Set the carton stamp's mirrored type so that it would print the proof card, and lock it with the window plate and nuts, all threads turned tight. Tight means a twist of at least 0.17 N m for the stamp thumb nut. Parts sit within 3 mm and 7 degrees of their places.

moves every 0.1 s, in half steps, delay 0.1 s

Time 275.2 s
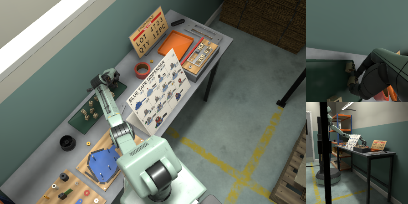C560 R435851492534594508490496599009t520536649i521576651m508552590r487548580e458791380

Rt500505499i501493498m500500499r500500499
Rt502510497i502489496m500500496r500500496
R500498500t502513496i502488496
R500480500m500500496r500500496
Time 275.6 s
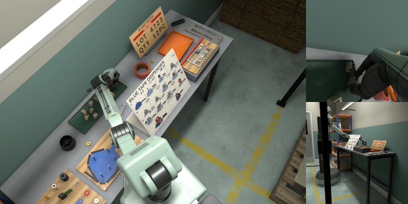C560 R435851492534594508490495599007t519537649i521573650m508553587r487548577e458791380

R498460498t502513497i502488497m500500496r500500497
R492458485m500500496r500500497
R481466468500498500500m500500496r500501497
R464478440500496500500
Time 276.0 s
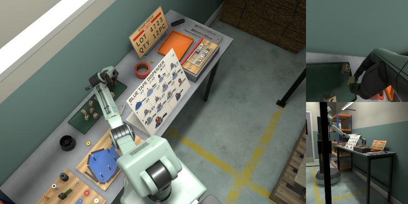C560 R434845491533594508490495599006t520538649i521573650m508553583r487548573e458793379

R446486416498494498500t501512497m500500496r500501497
R436494403498492498500
R434498399498492500500t501511497i501488496m500500497r500501497
R438504401498494500500i501489496m500501498
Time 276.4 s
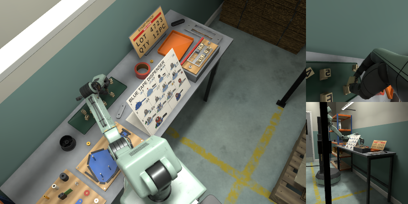C560 R423841475533594510485495599007t520538649i521573651m508553578r487550570e456804367

R443510410498494500500t501510497r500501498
R459520433498494500500t501512497i502488497m500501499r500501499
R474530459t501513496i502488496
R488538483
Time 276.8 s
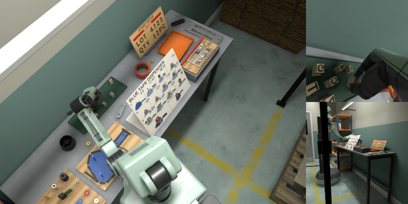C560 R411844454532594512480495598007t520537649i521573650m508554576r487551567e454812354

R496538496
R500526500498500500500
hold
hold
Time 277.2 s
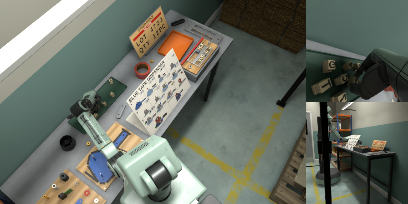C560 R410850453532594511480496598007t520538648i521573650m508554576r487551567e455813352

hold
R500504498
R500506498
R500506498
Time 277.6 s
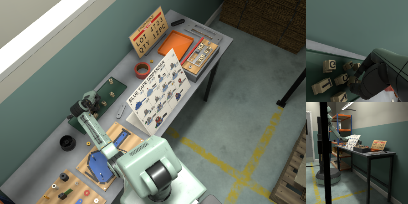C560 R410851453532594511480496598007t520538648i521573650m508554576r487551567e455813352

R500504500502500500500t501509498i501490498
Rt500503499i500497499
Rt500499500i500500499
Ri500501500
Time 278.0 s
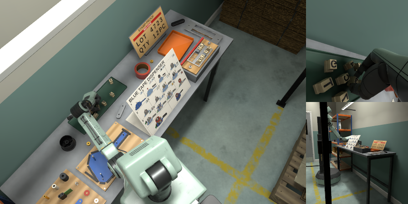C560 R410851453532594511480495598008t520537648i521574650m508554576r487551567e455813352

R500500500
Rt500499500i500501500
Rt500497500i500502500
Ri500502499
Ri499502500m500500502r500499502
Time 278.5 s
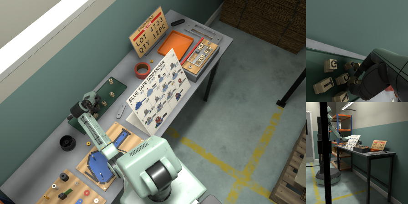C560 R410851453532594511480495598010t520536648i521576650m508554576r487551567e455814352

Rr500498506
Ri500501500m500499508r500499506
R500492500m500497507r500499507
R500486500m500499508r500499506
